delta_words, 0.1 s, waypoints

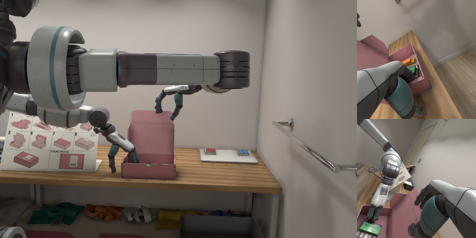R -48 259 1607, -30 95 12, -83 -32 45, 55, tips 21 20 153, 29 96 155, 6 96 155. L -236 504 1516, -8 100 -1, -99 -8 -10, 48, tips 21 -24 153, 30 -92 154, 6 -92 154. Base. Camera 1329, 1 17 98, 100 -3 0

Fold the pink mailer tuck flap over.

R left 6 up 1 away 1 tipaway 5 cw 16 tipleft 3 close 1t500500500i500500500 L left 1 down 11 tipleft 1 open 7t500500500i500486501m500501501 B500500500
